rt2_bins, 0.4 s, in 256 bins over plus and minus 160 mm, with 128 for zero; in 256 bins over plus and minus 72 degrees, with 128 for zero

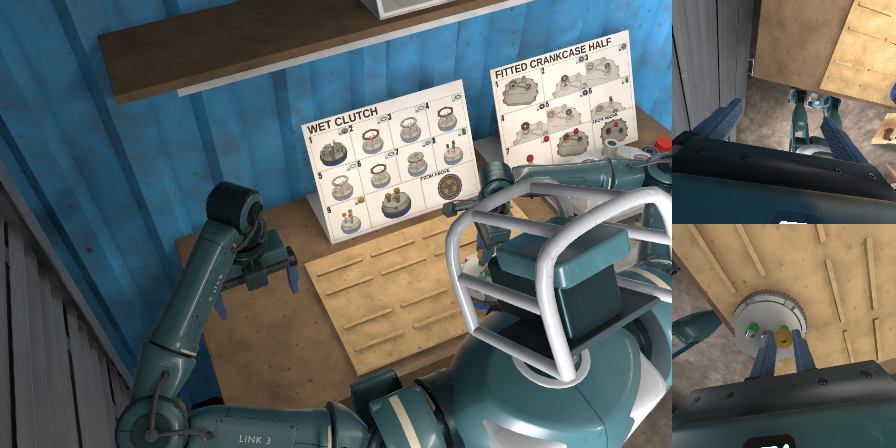R 421 -187 106, 0 -1 -100, 97 -22 0, 23. L 337 319 338, 0 -1 -100, 0 -100 1, 110. Base. Camera -271 389 1126, 65 -23 -73, -39 -92 -6

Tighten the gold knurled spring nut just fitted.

0 128 128 128 128 128 179 166 128 128 128 128 128 128 0 128 128 128
